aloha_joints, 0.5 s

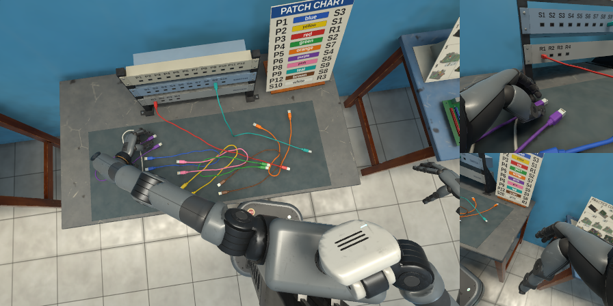R joints -52 50 53 138 97 -70 -4, 309 -420 223, -7 29 -95, 98 18 -2, 96, tips 17 -13 122, 29 106 123, 6 107 125, -18 107 121. L joints 35 76 -121 32 -109 -71 -87, 402 641 20, 42 -51 -75, -90 -30 -30, 19, tips 19 -30 123, 25 -65 124, 6 -66 124, -13 -40 67. Torso joints 679. Base. Camera 126 240 1196, 21 3 -98, 12 -99 0
[0.605, 1.324, -2.118, 0.558, -1.906, -1.236, -1.515, 0.19, 0.019, -0.030, 0.123, 0.025, -0.065, 0.124, 0.006, -0.066, 0.124, -0.013, -0.040, 0.067, -0.915, 0.878, 0.918, 2.411, 1.689, -1.214, -0.062, 1.00, 0.017, -0.013, 0.122, 0.029, 0.106, 0.123, 0.006, 0.107, 0.125, -0.018, 0.107, 0.121, 0.679, 0.000, 0.000, 0.000]

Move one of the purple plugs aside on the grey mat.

[0.598, 1.313, -2.114, 0.545, -1.903, -1.234, -1.512, 0.10, 0.017, -0.033, 0.123, 0.025, -0.059, 0.124, 0.006, -0.058, 0.124, -0.013, -0.040, 0.066, -0.914, 0.881, 0.917, 2.412, 1.688, -1.214, -0.057, 1.00, 0.017, -0.013, 0.122, 0.029, 0.106, 0.124, 0.006, 0.107, 0.125, -0.018, 0.107, 0.121, 0.678, 0.000, 0.000, 0.000]
